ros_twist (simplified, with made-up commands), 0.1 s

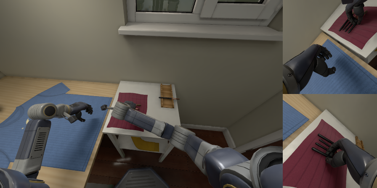R 490 62 815, 0 -1 -100, 98 -22 0, 6, tips 15 34 124, 24 55 125, 6 56 125, -10 42 56, -22 42 51. L 454 305 862, 0 0 -100, -90 44 0, 39, tips 15 -20 124, 21 -74 125, 4 -74 125, -12 -75 122, -28 -76 109. Base. Camera 112 -3 1423, 67 -4 -74, -6 -100 0

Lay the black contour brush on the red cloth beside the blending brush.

right_twist: {linear: {x: -0.012, y: 0.001, z: 0.014}, angular: {x: 0.00, y: 0.00, z: 0.00}}
right_gripper: {position: 0.000}
right_thumb: {thumb_x: 0.000, thumb_y: 0.000, thumb_z: 0.000}
right_index: {index_x: 0.000, index_y: 0.000, index_z: 0.000}
right_middle: {middle_x: 0.000, middle_y: 0.000, middle_z: 0.000}
right_ring: {ring_x: 0.000, ring_y: 0.000, ring_z: 0.000}
right_little: {little_x: 0.000, little_y: 0.000, little_z: 0.000}
left_twist: {linear: {x: 0.000, y: 0.000, z: 0.000}, angular: {x: 0.00, y: 0.00, z: 0.00}}
left_gripper: {position: 0.039}
left_thumb: {thumb_x: 0.000, thumb_y: 0.000, thumb_z: 0.000}
left_index: {index_x: 0.000, index_y: 0.000, index_z: 0.000}
left_middle: {middle_x: 0.000, middle_y: 0.000, middle_z: 0.000}
left_ring: {ring_x: 0.000, ring_y: 0.000, ring_z: 0.000}
left_little: {little_x: 0.000, little_y: 0.000, little_z: 0.000}
cmd_vel: {linear: {x: 0.000, y: 0.000}, angular: {z: 0.00}}
